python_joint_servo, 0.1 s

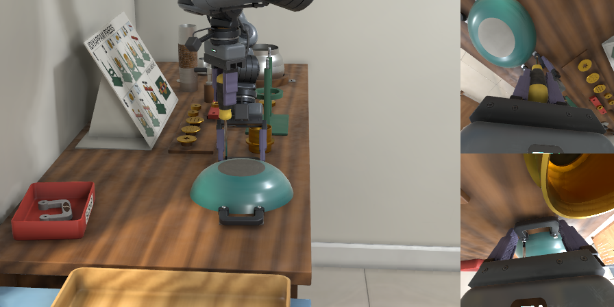R joints -7 34 -86 78 18 -15 17, 72 -101 23, 26 43 -87, -86 52 0, 85. L joints 21 -2 -89 82 -76 -69 -14, 118 -95 173, 0 0 -100, 4 -100 0, 30. Torso joints 739. Base. Camera 910 1319 643, -46 -81 -35, -87 50 -1
right.servo_j([-0.125, 0.600, -1.502, 1.362, 0.322, -0.264, 0.303])
right.gripper.move(0.085)
left.servo_j([0.362, -0.036, -1.550, 1.425, -1.322, -1.197, -0.251])
left.gripper.move(0.030)
torso.move(0.739)
base.move(0.000, 0.000, 0.000)

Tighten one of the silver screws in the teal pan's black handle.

right.servo_j([-0.125, 0.598, -1.501, 1.359, 0.320, -0.263, 0.304])
right.gripper.move(0.075)
left.servo_j([0.483, -0.070, -1.703, 1.424, -1.310, -1.066, -0.581])
left.gripper.move(0.000)
